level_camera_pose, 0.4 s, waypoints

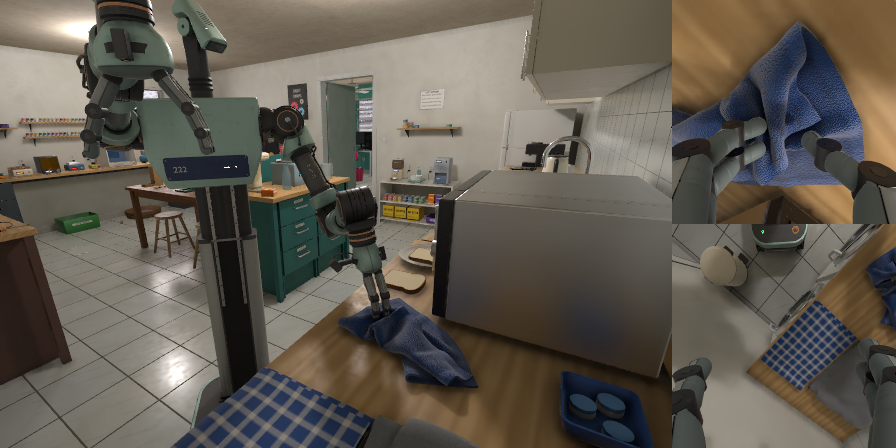R -258 18 465, 0 100 0, 98 0 21, 126, tips 0 -75 146, 12 74 147, -12 74 147. L 82 387 645, 19 97 -14, -14 17 98, 31, tips 0 24 145, 12 -23 147, -12 -24 146. Camera 1347, -1 29 96, 100 3 0
R436504366500600500598500521126t500500500i500500500m500500500 L520597411519597486486517598031t500500500i500500500m500500500

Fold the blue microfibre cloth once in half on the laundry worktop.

L521599411519597486486517598018t500493500i500507500m500506500
